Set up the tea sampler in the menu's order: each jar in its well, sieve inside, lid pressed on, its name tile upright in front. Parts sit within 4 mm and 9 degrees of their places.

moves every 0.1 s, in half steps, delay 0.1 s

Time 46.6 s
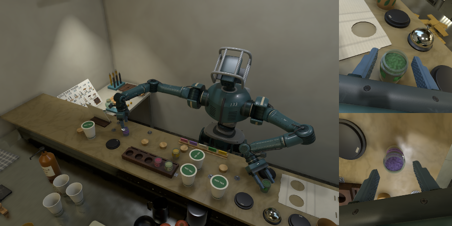C536 R416745557500600500512500599064e465700614 L622752434539546421410500456064e667693467

L498476501532502517500
L498488501533502516500
L496492502536502517500e536492522
L496490502536502517500
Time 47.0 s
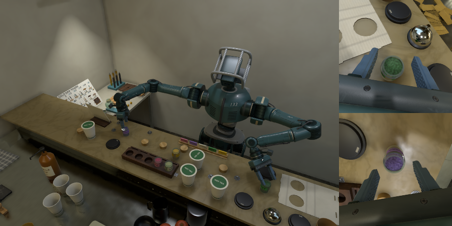C536 R417745557500600500512500599064e465700614 L622746434533566432410500457064e677690472

L497490504534502518500
L498492505535502516500
L497490504535502516500
L497490504535502516500
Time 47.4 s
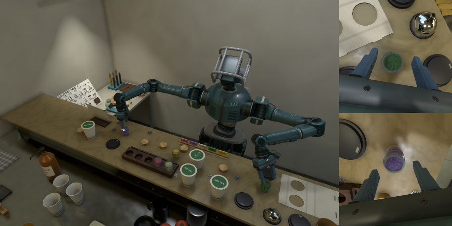C536 R417745557500600500512500599064e465700614 L622744435523584451409500458064e683689476

L497490504536502517500
L498488505535502516500
L498488505535502516500
L498488505535502516500
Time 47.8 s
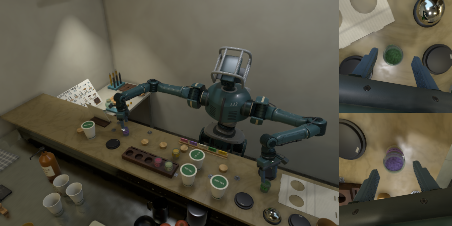C536 R417745557500600500512500599064e465700614 L621742436511596474408500460064e685690477

L498496505532502515500
L498508505529502512500
L499522503517502507500
L500528500
